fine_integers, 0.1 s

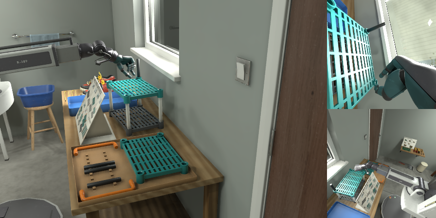R 772 103 329, 48 -26 -84, 66 73 15, 7, tips 14 29 122, 15 66 123, 6 36 87, -9 31 78, -18 32 70. Base. Camera 618 -1507 738, 19 91 -36, 98 -21 -2
77209,10289,32938,9728,23774,-853,692,1450,2911,12202,1519,6601,12271,605,3605,8669,-867,3103,7845,-1837,3221,7006,0,0,0

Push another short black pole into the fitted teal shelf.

75331,4799,30392,8934,24537,-551,750,1457,2861,12212,1501,6637,12282,591,3640,8704,-874,3102,7838,-1817,3282,7043,1,0,0
